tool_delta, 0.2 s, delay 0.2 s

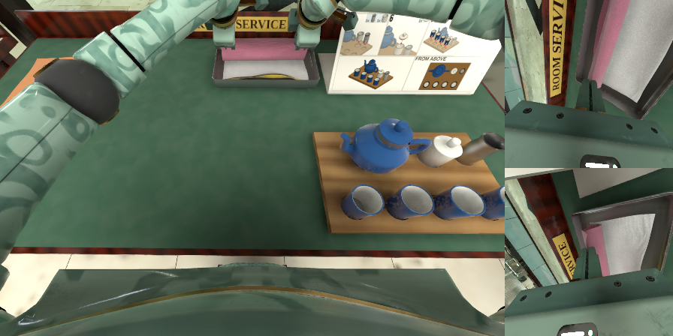R 130 312 567, 1 77 64, 0 64 -77, 2. L -66 312 569, -2 77 63, -2 63 -77, 2. Base. Head 0 63. Camera 1220, 0 89 45, 100 0 0

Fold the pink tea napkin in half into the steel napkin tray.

R501544500484501499501 L500543501485501500501 B500500500
